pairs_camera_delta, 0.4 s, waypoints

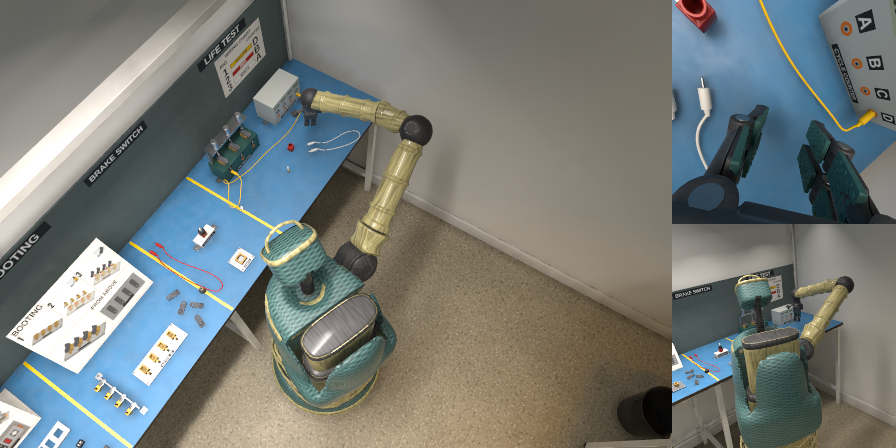R -120 -481 2173, -8 10 99, -10 -99 9, 46. Base. Camera 1847, -1 -43 -90

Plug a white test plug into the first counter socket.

position x=+9 y=+44 z=-6 rotation rx=-12.9 ry=+1.3 rz=-12.3 | base forward=+0 left=+0 turn_left=+0.0
